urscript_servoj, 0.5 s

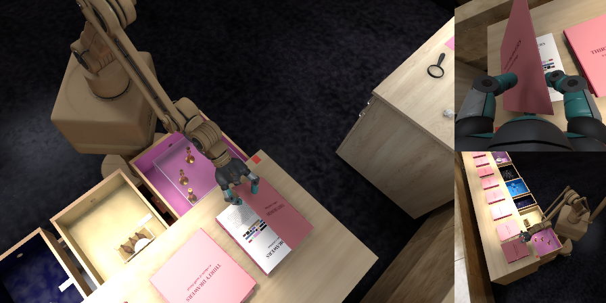R joints 40 36 140 -6 39 144, 560 -459 172, 56 -54 -63, -81 -17 -57, 46, tips 0 -33 120, 29 17 120, -29 17 119. Torso joints 226. Camera 500 -816 1151, 0 45 -89, 100 4 2
servoj([0.6944, 0.6325, 2.4389, -0.1005, 0.6837, 2.5198])
rq_move(166)
set_thumb([0.000, -0.033, 0.120])
set_index([0.029, 0.017, 0.120])
set_middle([-0.029, 0.017, 0.119])
set_torso([0.226])

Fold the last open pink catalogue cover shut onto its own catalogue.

servoj([0.7776, 0.7393, 2.5608, 0.0771, 0.7214, 2.7032])
set_thumb([0.000, -0.034, 0.119])
set_middle([-0.029, 0.017, 0.120])
